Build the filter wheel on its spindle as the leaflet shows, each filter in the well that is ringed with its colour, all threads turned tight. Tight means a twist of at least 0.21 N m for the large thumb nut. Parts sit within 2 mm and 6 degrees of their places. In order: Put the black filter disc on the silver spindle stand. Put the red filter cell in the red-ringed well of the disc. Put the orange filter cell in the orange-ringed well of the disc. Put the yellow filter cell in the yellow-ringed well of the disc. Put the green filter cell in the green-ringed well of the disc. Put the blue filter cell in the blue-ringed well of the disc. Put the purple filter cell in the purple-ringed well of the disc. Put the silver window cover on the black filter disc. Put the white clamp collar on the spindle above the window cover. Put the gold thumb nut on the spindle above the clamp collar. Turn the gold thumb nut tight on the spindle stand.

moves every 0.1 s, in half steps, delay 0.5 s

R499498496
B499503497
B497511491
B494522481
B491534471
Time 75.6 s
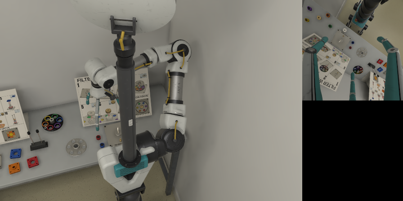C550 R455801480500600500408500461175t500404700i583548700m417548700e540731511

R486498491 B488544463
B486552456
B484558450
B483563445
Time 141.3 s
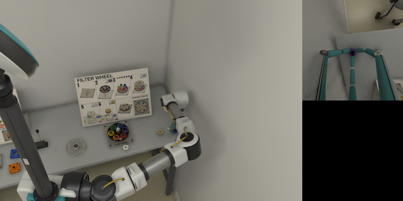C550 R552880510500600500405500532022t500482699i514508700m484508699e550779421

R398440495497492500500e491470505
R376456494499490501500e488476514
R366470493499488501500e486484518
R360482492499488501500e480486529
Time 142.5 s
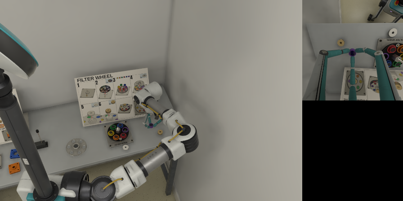C550 R510866509501600500402501521021t500483699i514508699m485509699e545770427

R424524494e472512534
R454526494e481510523
R475518496e492510510
Re498510504
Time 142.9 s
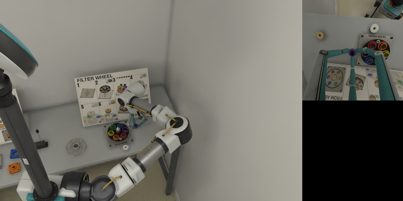C550 R489867508501600499401501514021t500483699i514508699m485509699e538768435

hold
hold
hold
R500502494
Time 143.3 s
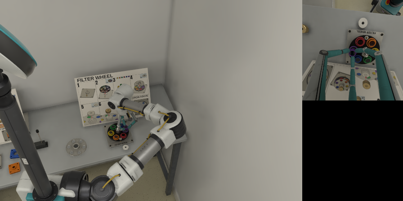C550 R479871508500600499401500512021t500483699i514508699m485509699e534769440

R502504493
R500508492
R500512494
R499512496
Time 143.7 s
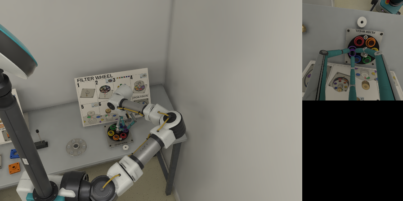C550 R479871508500600500401500512021t500483699i514508699m485509699e534770440

R499512499
hold
hold
hold
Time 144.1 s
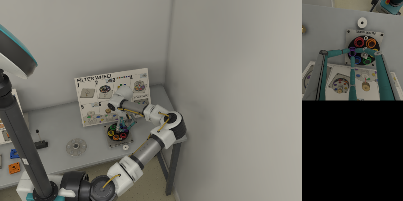C550 R479872507500600500401500512021t500483699i514508699m485509699e534770440

hold
Rt500505499i492495497m507496498
Rt500502499i497498499m502499499
Rt500499500i501500500m499500500
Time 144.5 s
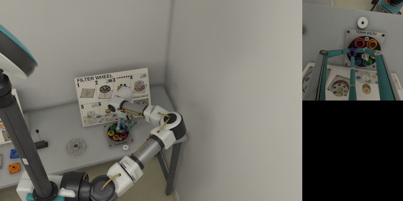C550 R479874507500600500401500512021t500483699i514508699m485509699e534771440

R497498497t500499500i501501500m499501500
Rt500498500i502501500m499501500
Rt500498500i502501500m498501500
Rt500495500i506503500m496502500
Rt500496500i507504500
hold
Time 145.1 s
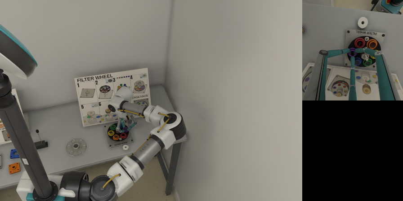C550 R479874507500600500401500512024t500482699i515509700m483510699e534771440

hold
R499494499i500501500m499501500
R499478499i499499500m498501500
R492458497m499501500
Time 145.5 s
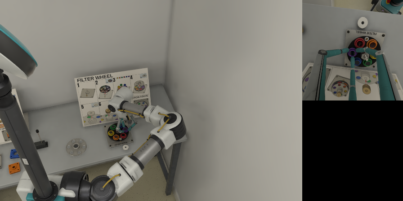C550 R479874507500600500401500512032t500477699i519511699m481511699e534771440

R471436489t500500501i499499500e496468496
R446426476m501500500
R414432465
R386448455
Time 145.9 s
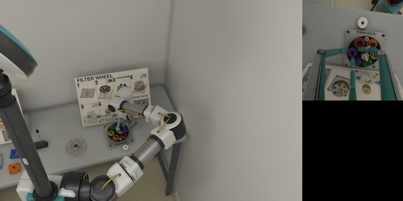C550 R479874507500600500401500512037t500476699i522513699m479512699e534771440

R369466449e449470536
R364480446
R360488444
R360494444
